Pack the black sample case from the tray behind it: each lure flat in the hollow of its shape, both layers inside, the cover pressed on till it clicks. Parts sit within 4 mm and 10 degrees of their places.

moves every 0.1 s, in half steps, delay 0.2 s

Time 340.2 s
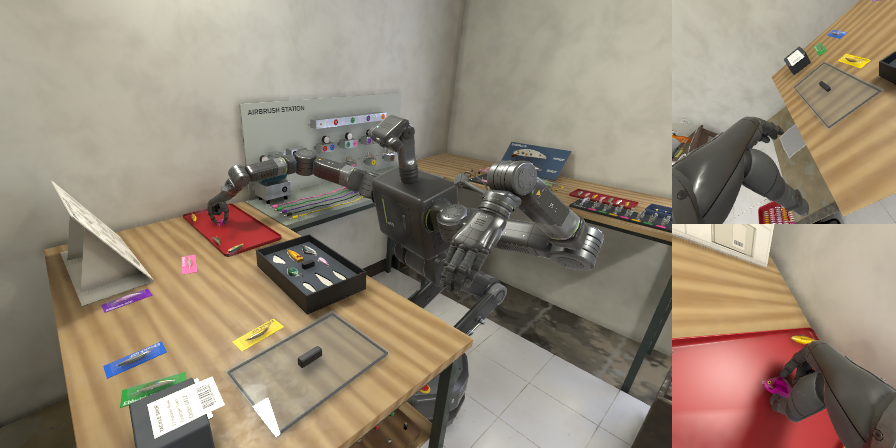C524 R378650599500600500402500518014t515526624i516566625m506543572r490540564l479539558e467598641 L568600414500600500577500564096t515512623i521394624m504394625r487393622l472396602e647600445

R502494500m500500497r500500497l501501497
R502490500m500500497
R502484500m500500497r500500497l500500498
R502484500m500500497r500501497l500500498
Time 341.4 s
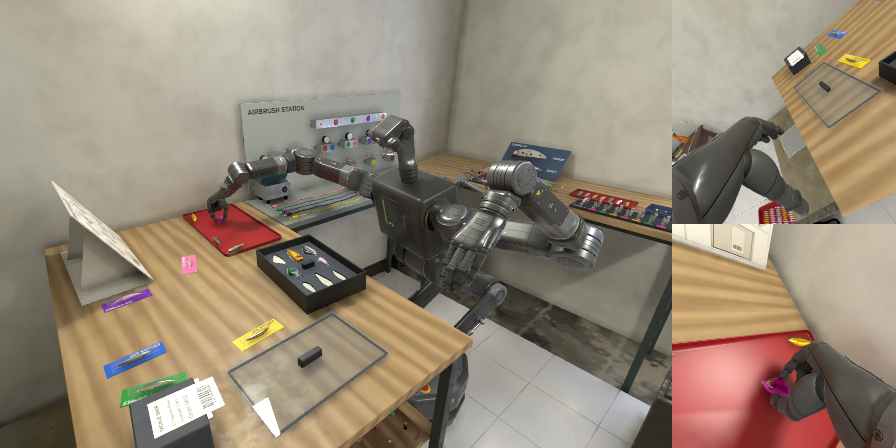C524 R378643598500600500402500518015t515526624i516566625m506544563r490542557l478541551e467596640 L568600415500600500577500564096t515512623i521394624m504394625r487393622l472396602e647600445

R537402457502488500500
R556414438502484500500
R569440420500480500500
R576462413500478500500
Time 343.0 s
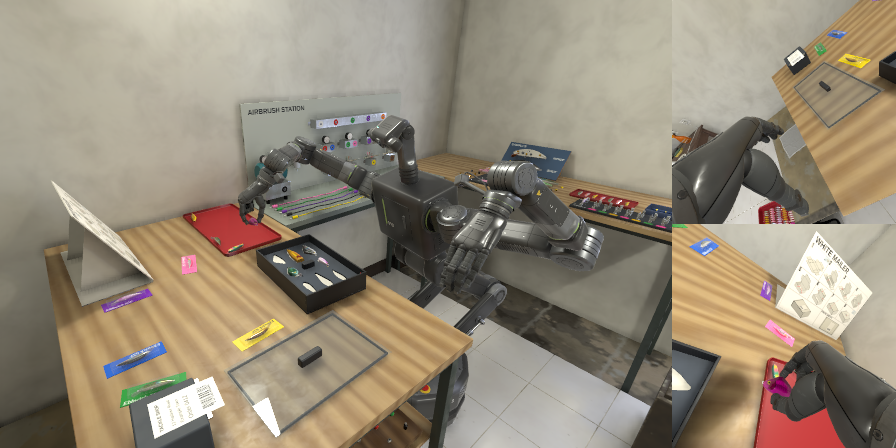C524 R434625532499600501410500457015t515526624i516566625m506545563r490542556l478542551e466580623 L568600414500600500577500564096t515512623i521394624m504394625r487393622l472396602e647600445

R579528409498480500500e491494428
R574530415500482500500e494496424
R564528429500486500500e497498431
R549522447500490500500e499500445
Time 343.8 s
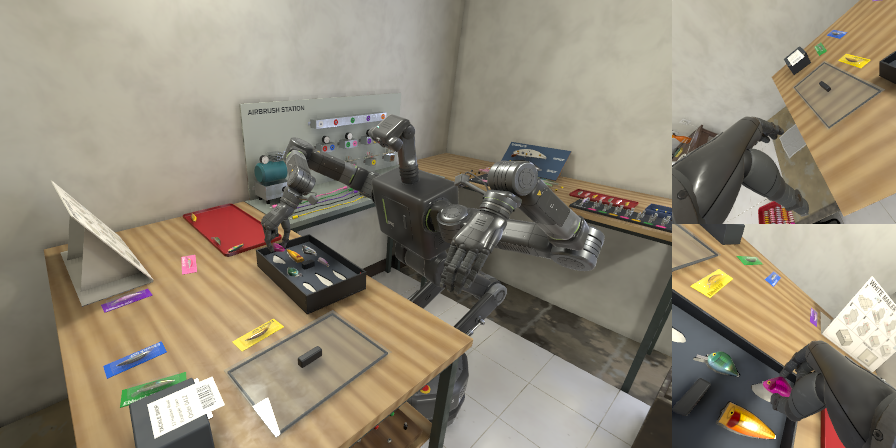C524 R454633508499600501418500443015t515526624i516566625m506545563r490542556l478542551e464578601 L569600414500600500577500564096t515512623i521394624m504394625r487393622l472396602e647599445

R500498502
hold
hold
hold
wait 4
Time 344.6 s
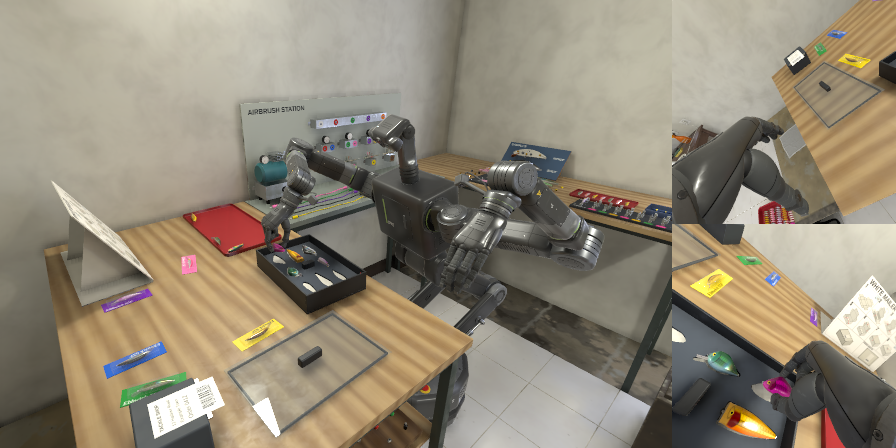C524 R454633508499600501418500443015t515526624i516566625m506545563r490542556l478542551e464578601 L569600414500600500577500564096t515512623i521394624m504394625r487393622l472396602e647600445

R499498504
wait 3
R499520504498500498500
R499540504
R499544504
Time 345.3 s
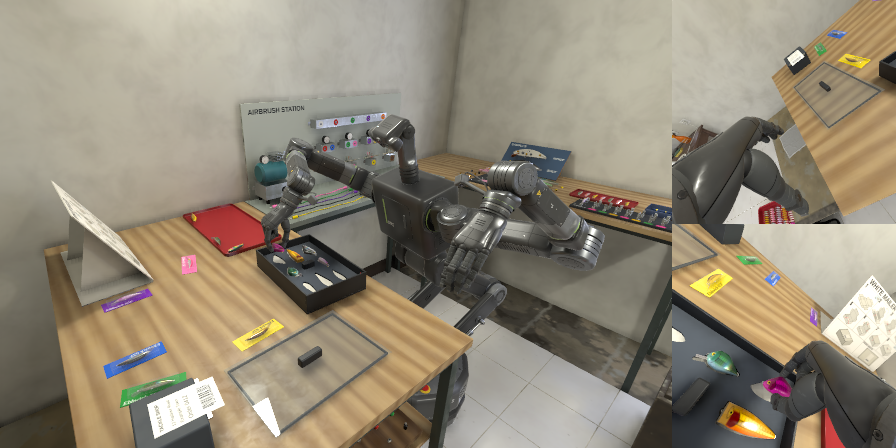C524 R453636508500600500418500443015t515526624i516566625m506545562r490542556l478542551e463579601 L569600414500600500577500564096t515512623i521394624m504394625r487393622l472396602e647600445

R500530502t501507499i500495499
R500518502t500502500i500498500
R502510502t500499500i500501500
Rt500498500
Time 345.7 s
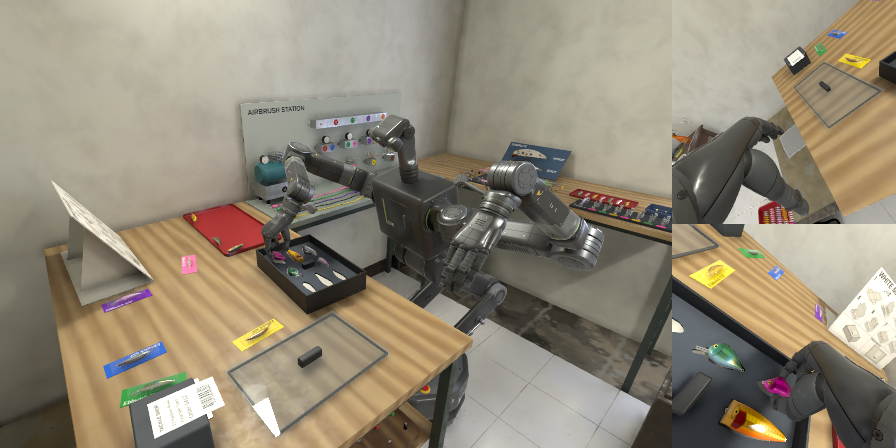C524 R453642508500600500418500443016t515526624i515567625m506545562r490542556l478542551e462583601 L568600414500600500577500564096t515512623i521394624m504394625r487393622l472396602e647600445

Rt500498500i500502500
Rt500498500
Rt500499500
hold
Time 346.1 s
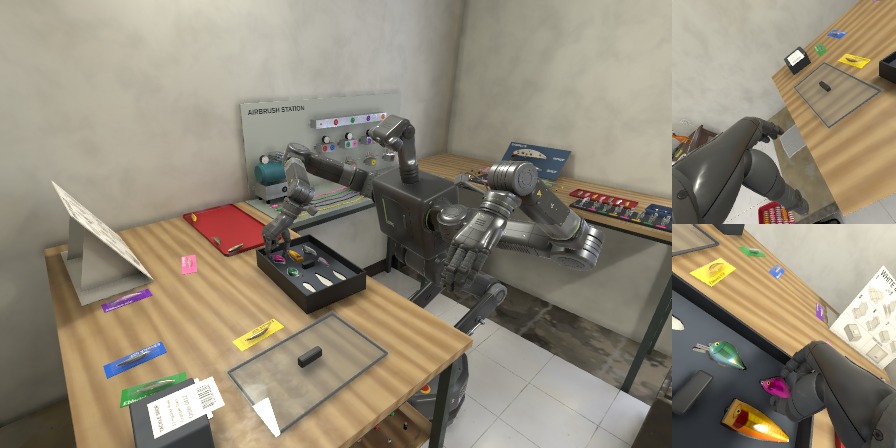C524 R453642508500600500418500443019t515523624i515569625m506545562r490542556l478542551e462583601 L569600414500600500577500564096t515512623i521394624m504394625r487393622l472396602e647600445

R497484504i500501500
R495460507e509478507
R476444525498500500500i500501500m500499504r500498502l500499502
R446442550i500501500m500499506r500498506l500499503
R417454574496502497500t500501500i500499500m500499511r500498510l501498508
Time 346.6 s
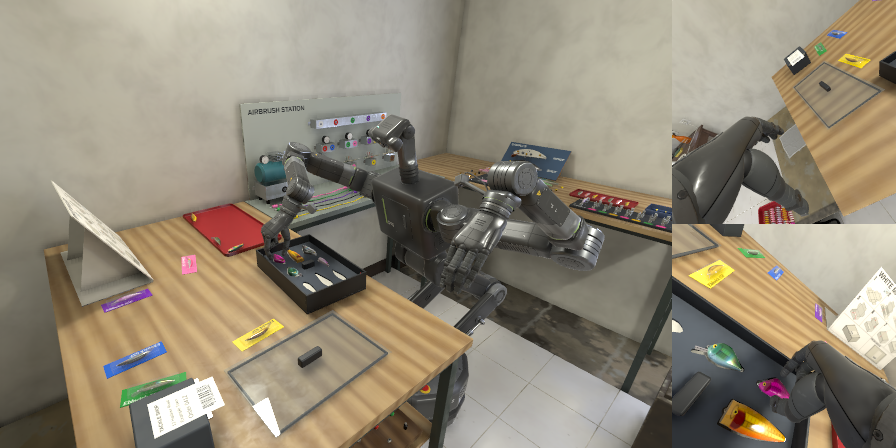C524 R452638509500600500418500443020t515523624i515570625m506545563r490542556l478542551e463580603 L568601414500600500577500564096t515512623i521394624m504394625r487393622l472396602e647600445

R405472586493502495500t500506499i500494499m500499507r500500506l501499506e502520587
R399488589491502493500t500503500i500497500m500500505r500500504
R399496589489502492500l500500501
R399500591489502492500t501505499i501495499m500500499r500500499l500500499
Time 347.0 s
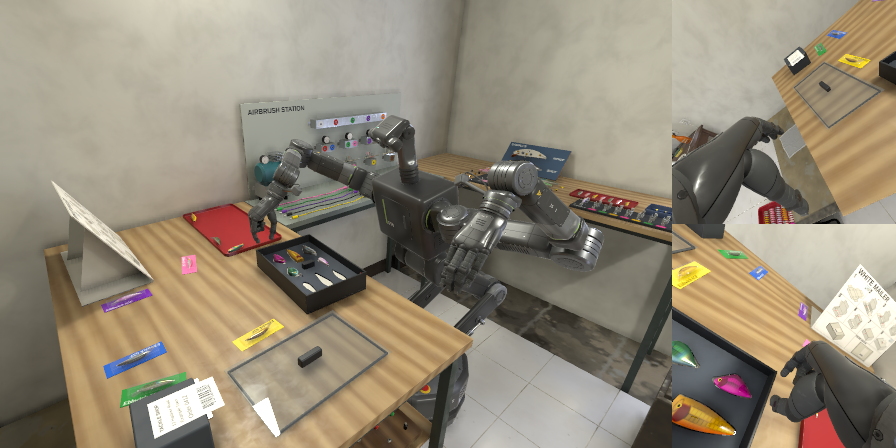C524 R434630525503600496417500443014t515526624i515567625m507543573r490540565l479540559e463584620 L568600415500600500577500564096t515512623i521394624m504394625r487393622l472396602e647600445

R399506591487502492500t500501500i500499500m500500501r500500501l500500501e508540562
R401510590487502494500t500504499i500495499m500500499r500500499l501500500e508534550
R399518591487504494500t499499501i499502501m500500501r500500501l500500501e506536539
R401526590489502494500e502538527
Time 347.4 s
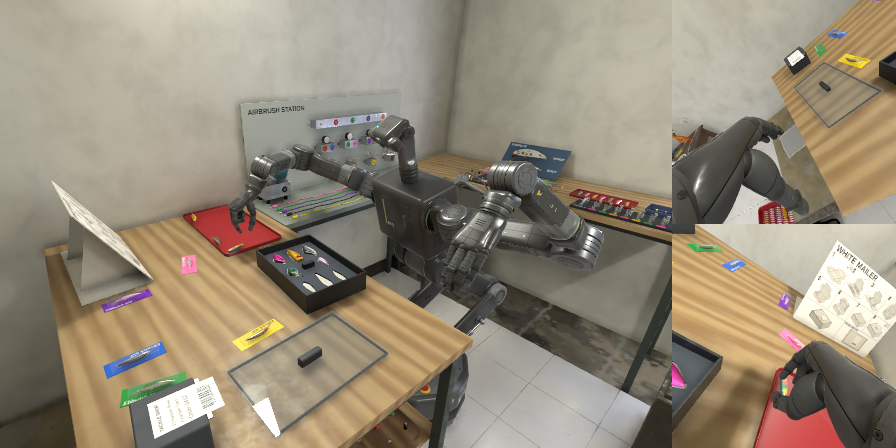C524 R414631542509599487417500445010t515529624i516564625m507543574r490540566l479539559e465592633 L568600414500600500577500564096t515512623i521394624m504394625r487393622l472396602e647600445

R403536586489502492500t500498501e498538514
R413538577491502494500e495532503
R429536564492502497500
R455526543
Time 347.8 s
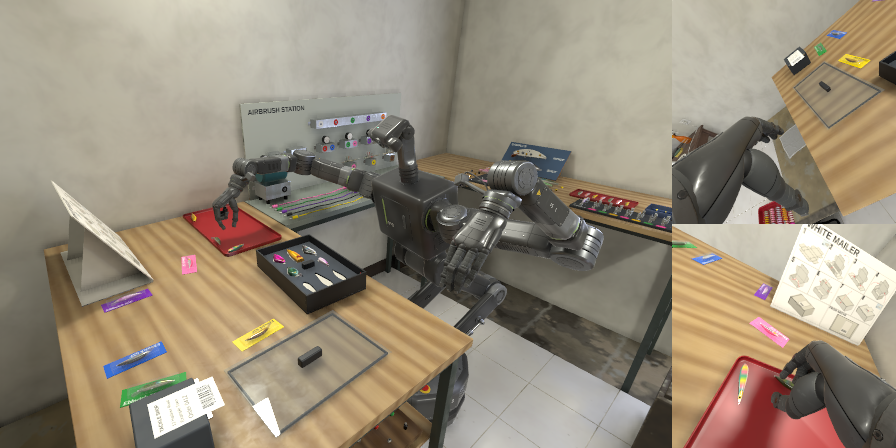C524 R397637557513597480416500446012t515528625i515566626m507543574r490540566l478539560e465599636 L568600414500600500577500564096t515512623i521394624m504394625r487393622l472396602e647600445

R480514521
hold
hold
R502496500
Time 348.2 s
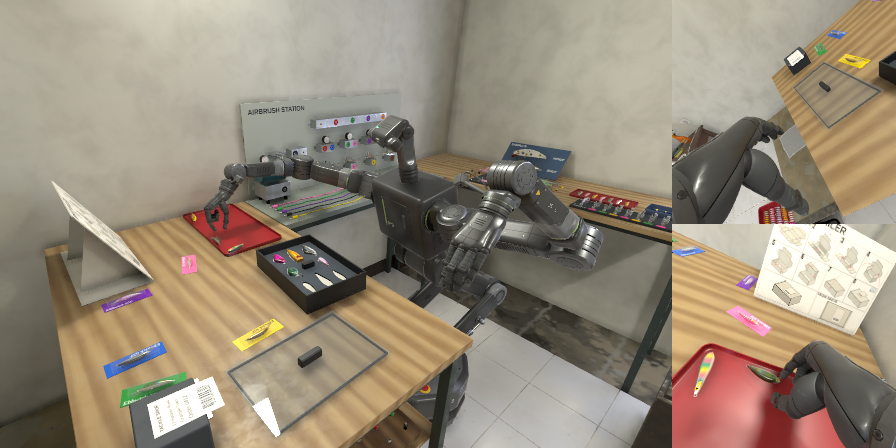C524 R389642565514596478416500446012t515528625i515566626m507543574r490540566l478539560e464602636 L568600415500600500577500564096t515512623i521394624m504394625r487393622l472396602e647600445

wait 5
R502498500
hold
hold
hold
R506500485515500506500
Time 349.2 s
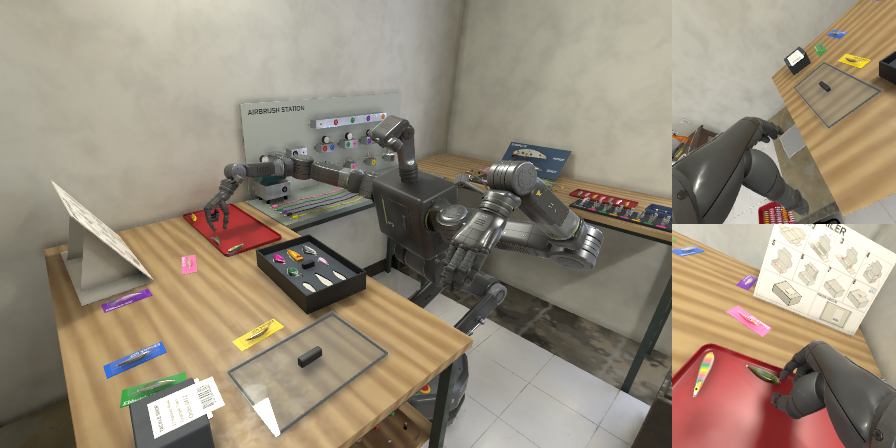C524 R389641564514597478416500446012t515528625i515566626m507543574r490540566l478539560e464602636 L568600414500600500577500564096t515512623i521394624m504394625r487393622l472396602e647600445

R515504468529498511500
R519510456536498514500
R518518464534498514500
R509520479521500509500
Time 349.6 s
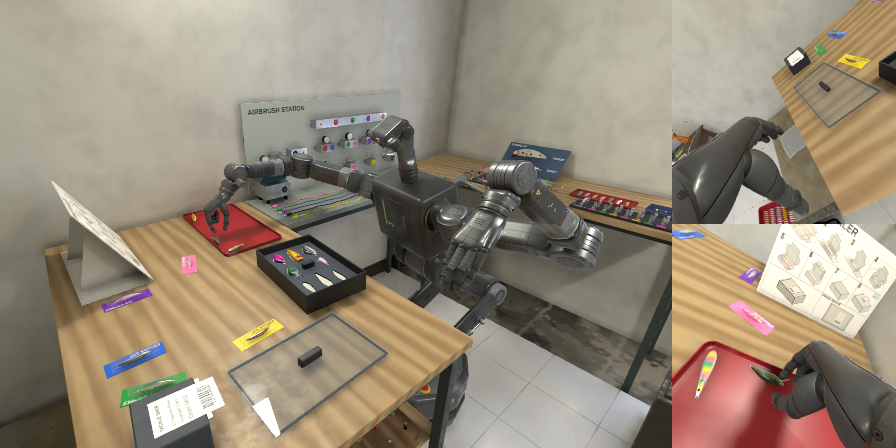C524 R391643560508599493416504446012t515528625i515566626m507543574r490540566l478539560e463599631 L568600415500600500577500564096t515512623i521394624m504394625r487393622l472396602e647600445

R505518495
R503512505
R507504507
R509500507e505494509
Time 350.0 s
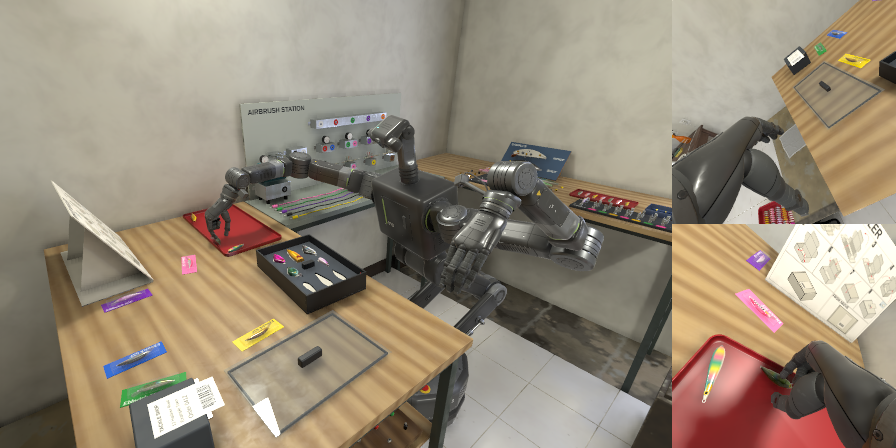C524 R392647558504600503416505446012t515528625i515566626m507543574r490540566l478539560e462598629 L568600414500600500577500564096t515512623i521394624m504394625r487393622l472396602e647600445

R511500508
R511498508
R509498507i500500499
R505496505
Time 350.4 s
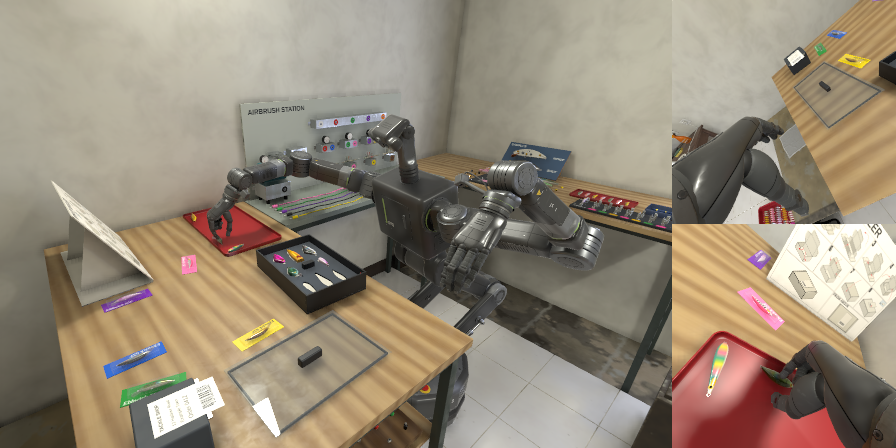C524 R393647559504600502416505446012t515528625i515566626m507543574r490540566l478539560e463597631 L569600414500600500577500564096t515512623i521394624m504394625r487393622l472396602e647600445

R503490505
R498474510492500497500
R493464519483500493500
R484470536468500487500
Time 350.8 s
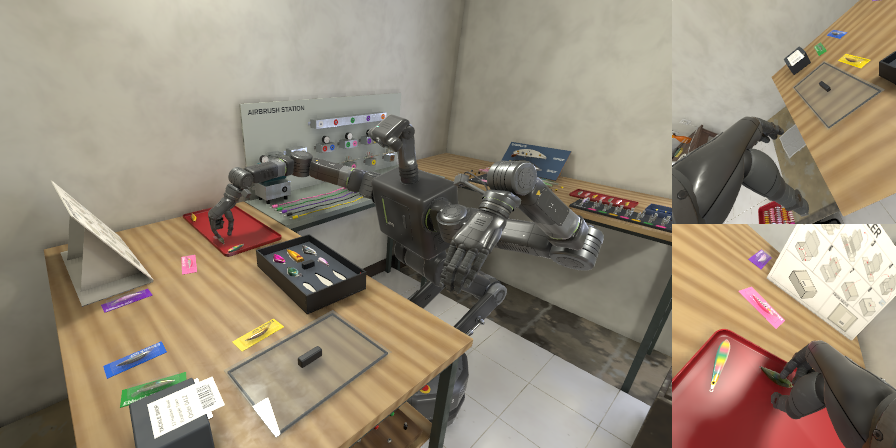C524 R394644560506600500416505446013t515527625i515566625m507543574r490540566l478539560e463597632 L568600414500600500577500564096t515512623i521394624m504394625r487393622l472396602e647600445

R479484545460500484500
R484494536470502487500
R494498515486500496500
hold
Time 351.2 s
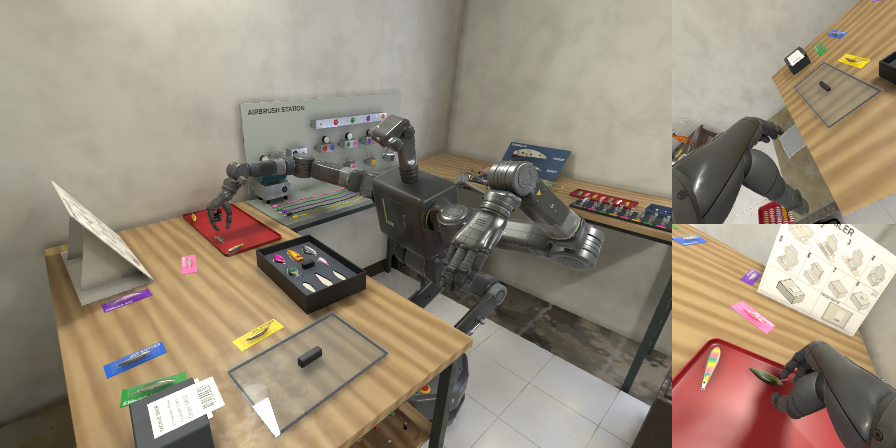C524 R391641566514597480416501446013t515527625i515566625m507543574r490540566l478539560e465601638 L568600415500600500577500564096t515512623i521394624m504394625r487393622l472396602e647600445

hold
hold
hold
hold
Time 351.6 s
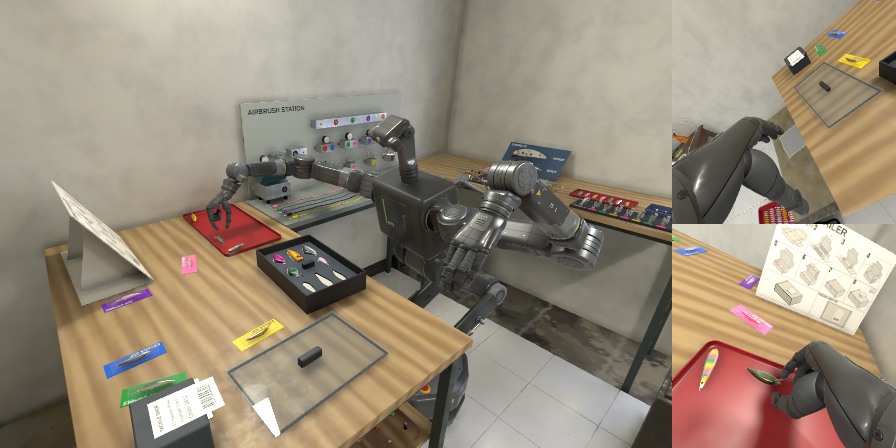C524 R391641566514597478416500446013t515527625i515566625m507543574r490540566l478539560e465602638 L568600415500600500577500564096t515512623i521394624m504394625r487393622l472396602e647600445

hold
R504500486509498506500
R504504472520496513500
R506508460527496518500
R506514460529496521500e489478466
R506524473522496516500e492486474
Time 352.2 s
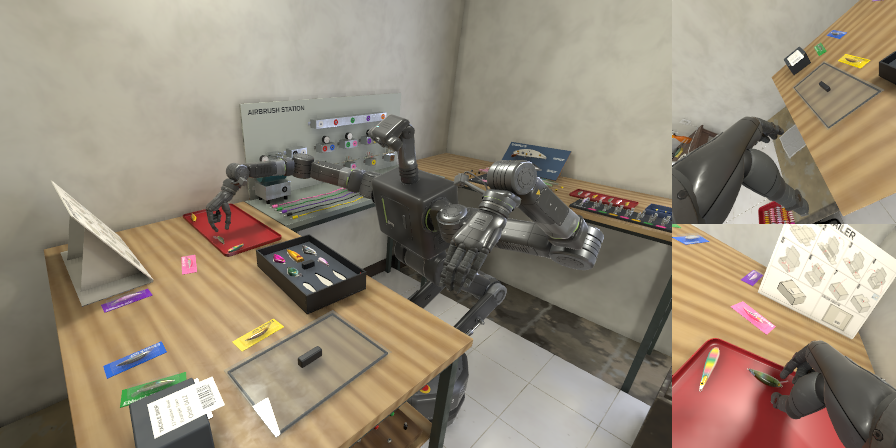C524 R391643561506600492417500444013t515527625i515566625m507543574r490540566l478539560e464600635 L568600414500600500577500564096t515512623i521394624m504394625r487393622l472396602e647600445

R504530485e494498485
R501528496504500503500
R500522500t500504500i500499501
R502512502t500506500i500497501
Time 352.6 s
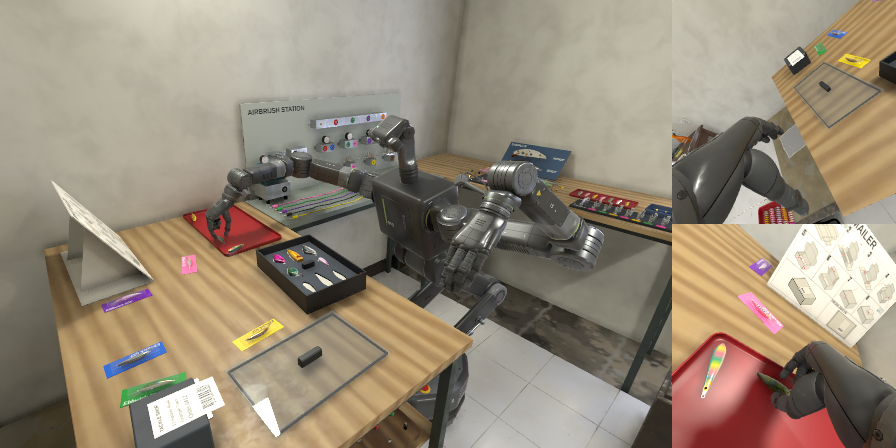C524 R391649558500600500418500443012t515527625i515566625m507543574r490540566l478539560e463598631 L568600414500600500577500564096t515512623i521394624m504394625r487393622l472396602e647600445

R502506502t500506499i500496500
Rt500506500i501493500
Rt500505500i501494500
Rt500503499i500496499
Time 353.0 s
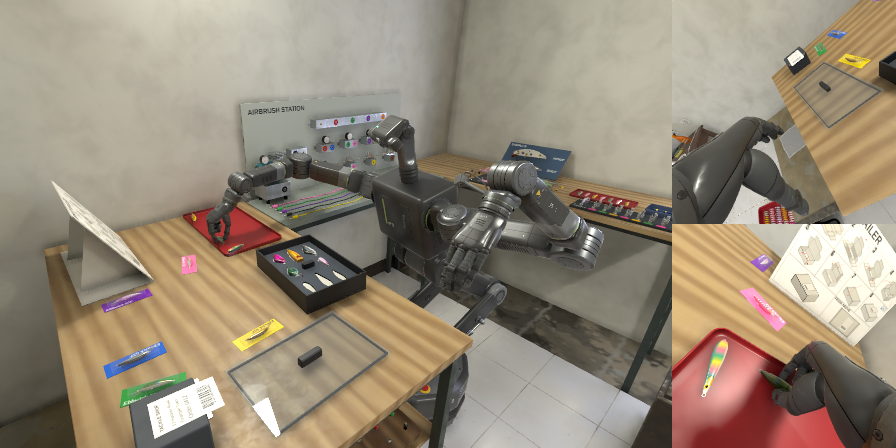C524 R391650558500600500418500443006t515533625i515563626m507543574r490540566l478539560e462599631 L568600414500600500577500564096t515512623i521394624m504394625r487393622l472396602e647600445

Rt501507497i501492497m500500497r500500497l501500498
Rt501508497i501491497
R502490502t501510497i502490497m500500497r500500497l501500497
R502470502m500500497r500500497
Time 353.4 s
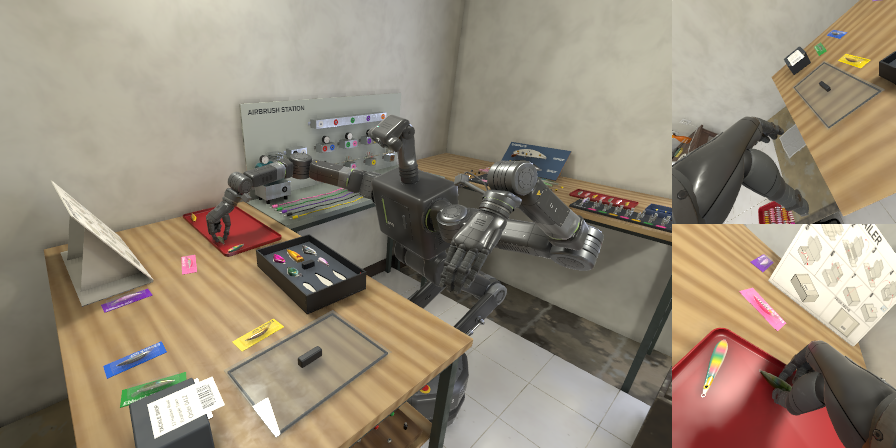C524 R391650558500600500418500443004t515533624i515562626m507544572r490540564l479539558e462599631 L568600414500600500577500564096t515512623i521394624m504394625r487393622l472396602e647600445

R511440498500492500500m500500497r500500497l500500498
R526412490500480500500m500500497r500500497l500500498
R550402478500466500500e509468506
R574414465500456500500m500500497r500501497l500501498e511470508
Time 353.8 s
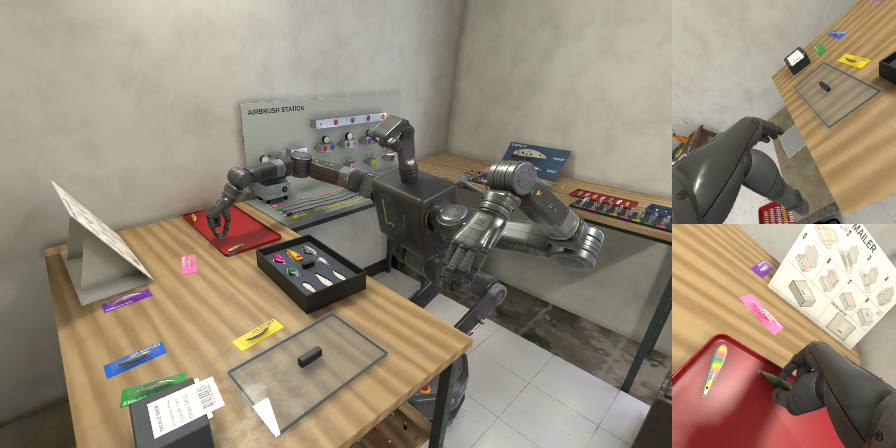C524 R393640557500600500421500438004t515534624i516562626m507544569r490540561l479540555e463597631 L568600414500600500577500564096t515512623i521394624m504394625r487393622l472396602e647600445

R592440456500448500500
R601462451500442500500m500500497r500501498l500501498
R605480452500436500500
R603490451498434498500m500501498r500501498l500501498
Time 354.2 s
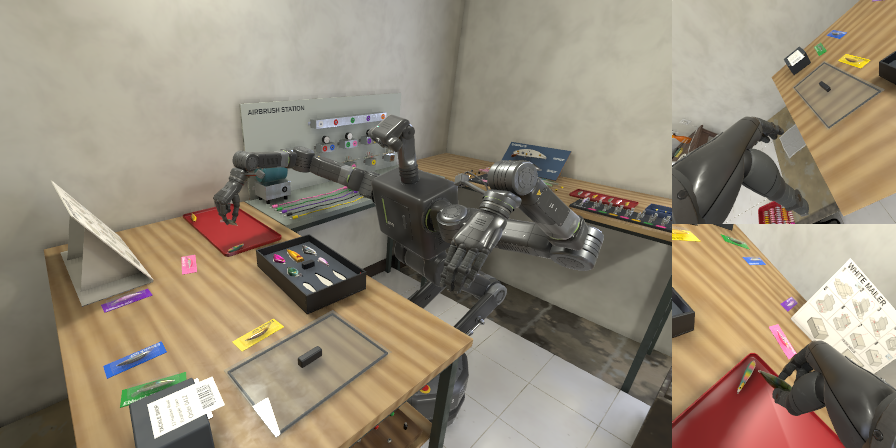C524 R410627548499600501447500415004t515534624i516562626m507544565r490541558l479541553e465593633 L569600414500600500577500564096t515512623i521394624m504394625r487393622l472396602e647600445

R603496451498432498500e492506485
R601500453500432498500e491504478
R598498455500430500500m500500499r499502499e489504470
R596498454500430500500e484506457
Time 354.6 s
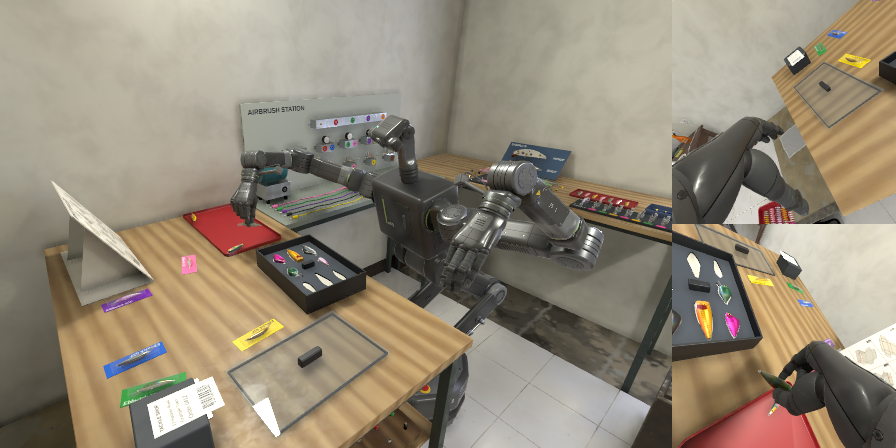C524 R430626538499600500490500400005t515534624i516562626m507545563r490542556l478542551e463594631 L568600414500600500577500564096t515512623i521394624m504394625r487393622l472396602e647600445

R594500454500430498500e484506449
R594500456500430498500e485504443
R596500456500428498500e486506437
R596498456498428500500e487504429
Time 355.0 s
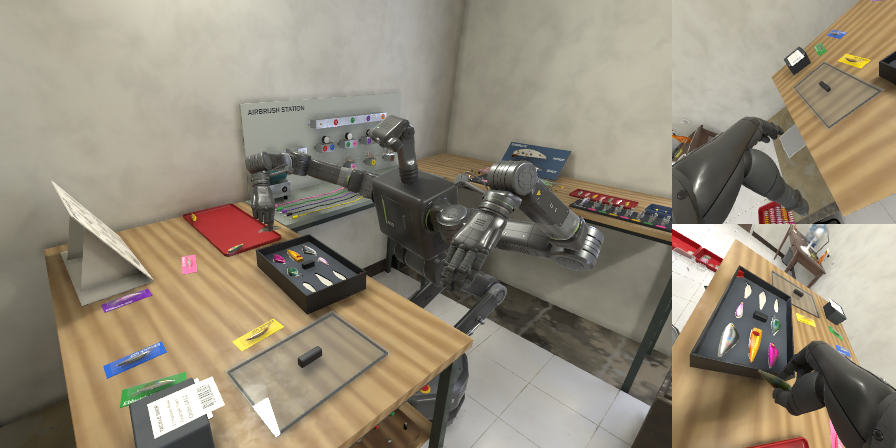C524 R451626528499600500544501410005t515534624i516562626m507545563r490543556l478542551e460595621 L568600414500600500577500564096t515512623i521394624m504394625r487393622l472396602e647600445

R596502456500430498500e490502422
R596502454500432498500
R596504454500432498500
R601504453500432500500
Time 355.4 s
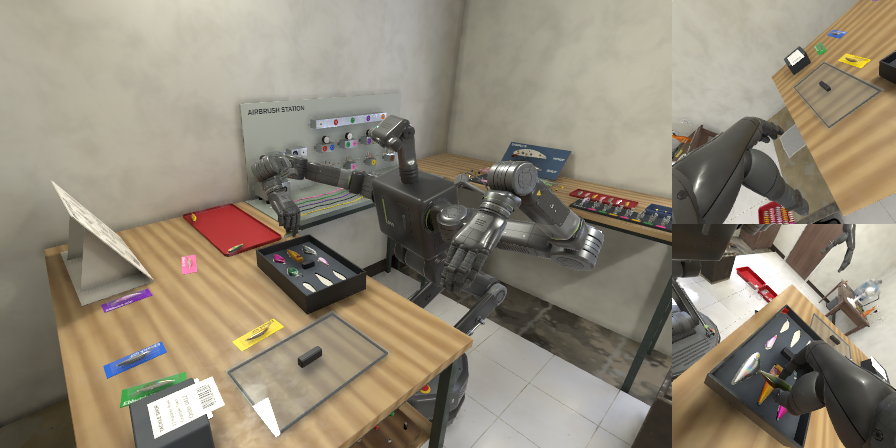C524 R468626519500600500577501436005t515534624i516562626m507545563r490543556l478542551e458595606 L569600414500600500577500564096t515512623i521394624m504394625r487393622l472396602e647600445

R603506451500434500500e512498399
R605508452500438500500
R607510450500442500500
R609514450498446500500t502510497
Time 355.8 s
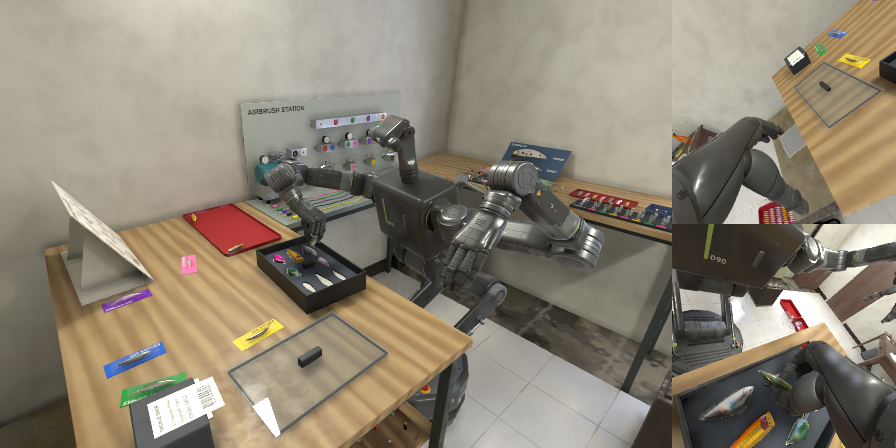C524 R488628509499600500597501477005t515534624i516562626m507545563r490543556l478542551e460595586 L569600414500600500577500564096t515512623i521394624m504394625r487393622l472396602e647600445

R601514453498454498500e538504401
R583512462500466498500
R556506476500480500500
R528502490
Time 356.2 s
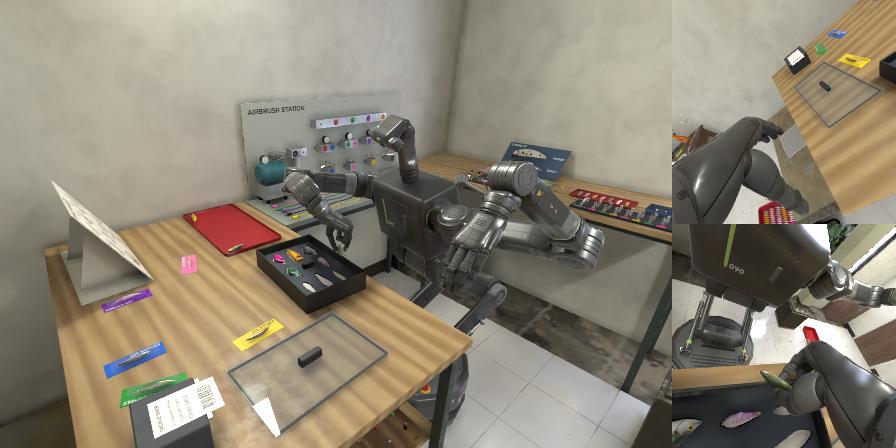C524 R509631498500600500599500511005t516534624i516562626m507545563r490543556l478542551e467596566 L569601414500600500577500564096t515512623i521394624m504394625r487393622l472396602e647600445

R506498499498498500500
hold
hold
R502498502
